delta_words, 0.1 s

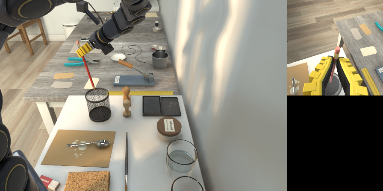R -182 277 594, -74 60 31, 40 3 92, 1. Camera 530, 0 60 80, 100 0 0

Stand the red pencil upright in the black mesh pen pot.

R right 9 down 18 near 7 tipaway 4 ccw 2 tipleft 4 close 1
